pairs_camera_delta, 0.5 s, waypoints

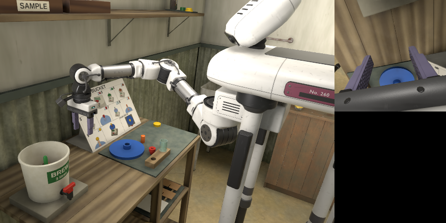R -333 68 1037, -8 92 39, -87 -25 42, 64. Base. Camera 722, 8 -92 -39

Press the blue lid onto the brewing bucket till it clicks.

position x=+98 y=+5 z=+163 rotation rx=+0.0 ry=+0.1 rz=-0.3 grip=+1 | base forward=+0 left=+0 turn_left=+0.0
